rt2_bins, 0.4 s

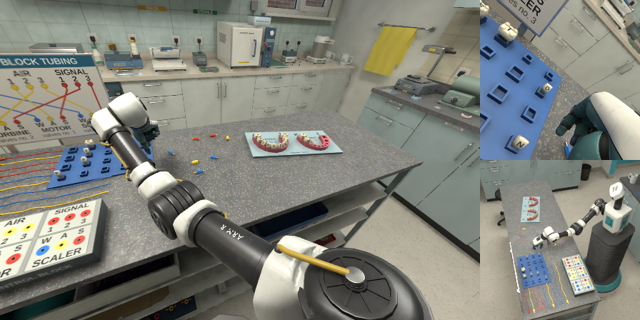R 726 -252 959, -4 -8 -100, 90 -43 0, 20, tips 15 22 124, 15 71 126, 6 44 74, -10 40 66, -22 39 60. Base. Head -46 35. Camera 100 -65 1385, 51 -58 -63, -71 -70 7

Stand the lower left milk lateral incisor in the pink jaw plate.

0 135 150 124 128 129 138 204 128 128 128 128 128 128 128 128 128 128 128 128 128 128 128 128 128 128 128 128
